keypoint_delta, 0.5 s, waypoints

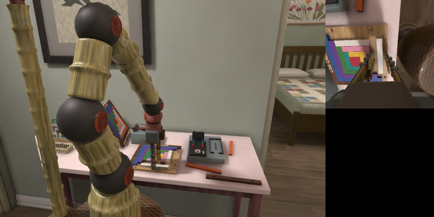R -43 561 867, 0 100 4, -18 4 -98, 33. Base. Camera 596, 0 33 94, 100 1 0

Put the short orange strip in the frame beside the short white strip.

R496498481511478556511504560 B500500500
